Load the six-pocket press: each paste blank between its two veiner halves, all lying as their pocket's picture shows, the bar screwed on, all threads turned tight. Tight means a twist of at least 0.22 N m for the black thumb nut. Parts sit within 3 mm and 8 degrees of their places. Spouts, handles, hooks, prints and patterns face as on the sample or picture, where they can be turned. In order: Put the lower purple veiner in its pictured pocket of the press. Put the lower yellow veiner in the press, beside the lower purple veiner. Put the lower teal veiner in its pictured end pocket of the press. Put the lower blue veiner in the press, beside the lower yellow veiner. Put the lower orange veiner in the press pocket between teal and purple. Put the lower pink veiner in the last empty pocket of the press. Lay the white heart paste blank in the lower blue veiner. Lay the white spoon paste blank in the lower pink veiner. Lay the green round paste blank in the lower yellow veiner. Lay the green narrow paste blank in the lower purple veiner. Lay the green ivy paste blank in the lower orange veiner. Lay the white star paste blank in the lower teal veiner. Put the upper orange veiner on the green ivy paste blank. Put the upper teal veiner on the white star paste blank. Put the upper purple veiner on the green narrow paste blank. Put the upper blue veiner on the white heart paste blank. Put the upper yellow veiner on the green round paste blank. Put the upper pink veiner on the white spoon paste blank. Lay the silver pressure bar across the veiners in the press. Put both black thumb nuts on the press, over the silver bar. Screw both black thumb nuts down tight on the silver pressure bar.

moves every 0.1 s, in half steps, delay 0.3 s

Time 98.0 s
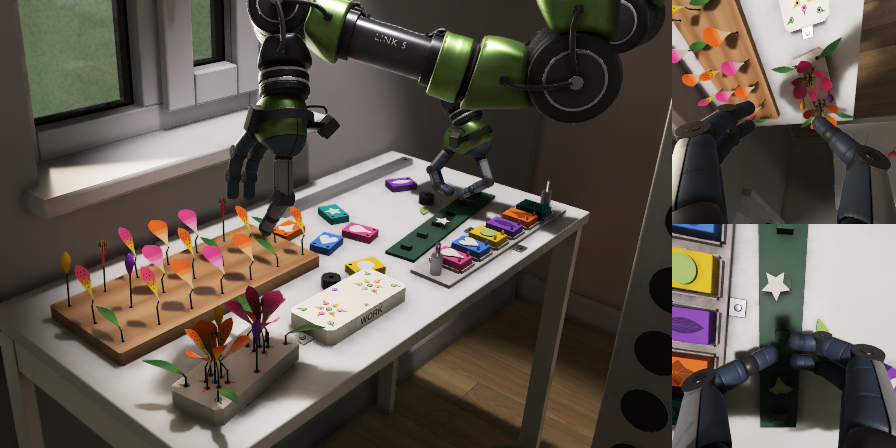C525 R562642586483596479411494545015t500484630i512515631m488515630e617551558 L478597468473596505547518413064t500541646i512460647m488460647e569551464

R448494522527478486500
R442508522529476481500
R448524520526478480500
R462534514520484485500
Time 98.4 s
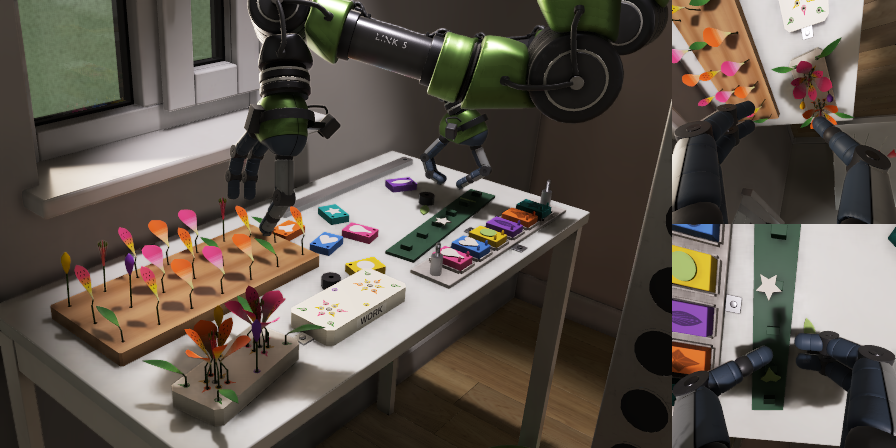C525 R558637588486598487408492538022t500480630i512519631m488519631e618551557 L478597467473596505547518413064t500541646i512460647m488460647e569551464

R478532509511490491500
R491522504
hold
hold
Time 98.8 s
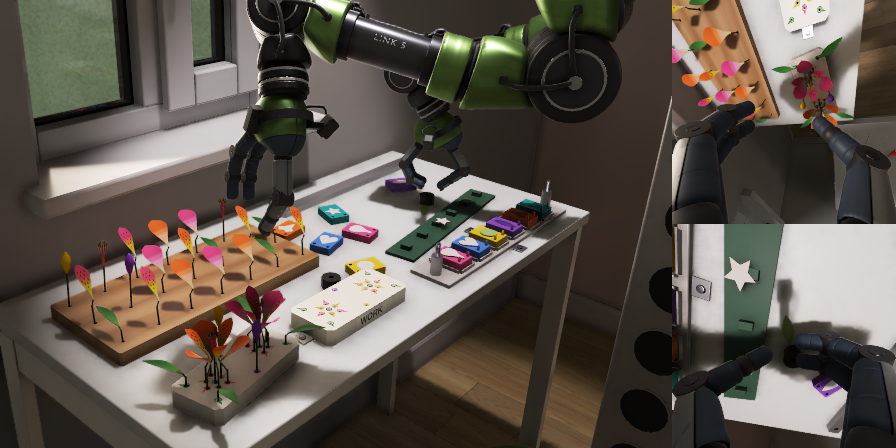C525 R550641592497600499404497527022t500480630i512519631m488519631e607549561 L477598468473596505547518413064t500541646i512460647m488460647e569551464

hold
hold
hold
hold
